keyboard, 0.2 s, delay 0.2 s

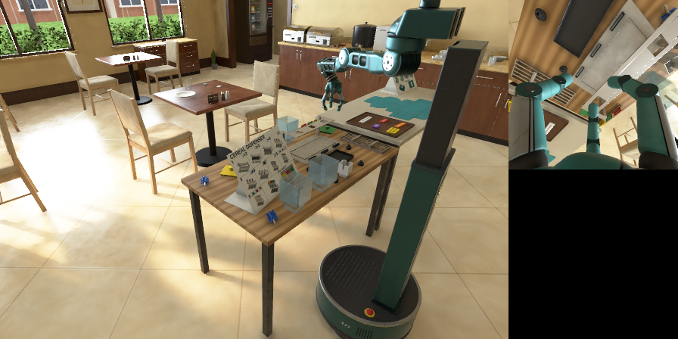R 439 580 1685, 0 100 0, -78 0 63, 59, tips 0 -45 153, 30 17 153, -30 17 153. Base. Camera 1613, -1 51 86, 100 2 0

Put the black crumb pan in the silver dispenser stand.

> x25 thumb 0 3 -1 index -3 -1 -1 middle 3 -1 -1
